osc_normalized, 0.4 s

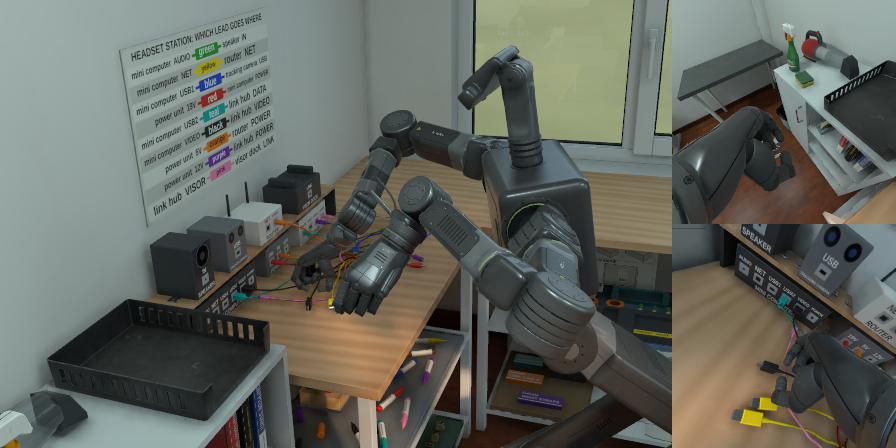R 514 -180 31, 4 16 -99, 97 -24 0, 9, tips 18 29 106, 18 63 108, 7 43 74, -10 40 66, -22 39 60. L 401 335 268, 35 -22 -91, -53 -85 0, 7, tips 17 -31 107, 18 -62 108, 6 -43 74, -10 -40 66, -22 -39 60. Base. Camera 331 1512 907, 6 -92 -38, -100 -5 -6

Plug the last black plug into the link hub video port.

[0.014, -0.043, 0.015, 0.000, 0.000, 0.000, 0.84, -0.002, -0.001, 0.001, -0.006, -0.004, 0.000, -0.006, 0.000, 0.000, 0.000, 0.000, 0.000, 0.005, 0.000, -0.007, -0.001, -0.002, 0.001, 0.000, 0.000, 0.000, 0.87, 0.000, 0.000, 0.000, 0.000, 0.000, 0.000, 0.000, 0.000, 0.000, 0.000, 0.000, 0.000, 0.000, 0.000, 0.000, 0.000, 0.000, 0.000]
